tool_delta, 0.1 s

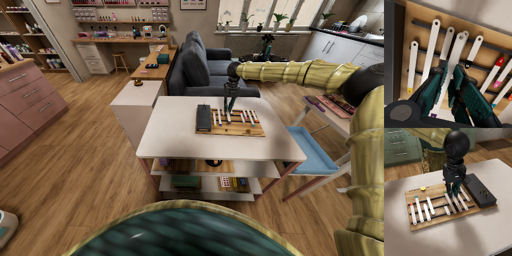R 233 493 683, 0 99 -12, 100 0 -6, 13. Camera 577, 0 70 71, 100 0 0

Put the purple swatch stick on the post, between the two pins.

R495454488500500500494
